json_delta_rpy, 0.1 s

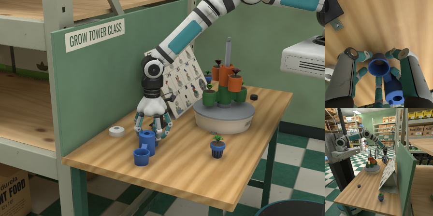R 489 504 37, 0 0 -100, -43 90 0, 63, tips 0 -39 147, 37 -12 146, 24 32 146, -23 32 146, -38 -12 146. Base. Camera -341 1500 655, 58 -73 -37, -78 -62 2

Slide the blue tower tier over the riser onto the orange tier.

{"arm": {"grip": 0.37, "thumb": {"thumb_x": 0.0, "thumb_y": 4.3, "thumb_z": -0.1}, "index": {"index_x": -3.3, "index_y": 1.2, "index_z": -0.1}, "middle": {"middle_x": -2.0, "middle_y": -2.0, "middle_z": 0.2}, "ring": {"ring_x": 2.0, "ring_y": -2.0, "ring_z": 0.2}, "little": {"little_x": 3.6, "little_y": 1.1, "little_z": 0.6}}}
